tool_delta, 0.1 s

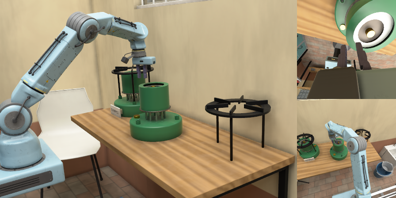R -56 260 1512, 0 100 0, 87 0 -49, 22. Base. Camera 533, -2 24 97, 100 7 0

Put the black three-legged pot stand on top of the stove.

R500500500 B500498500
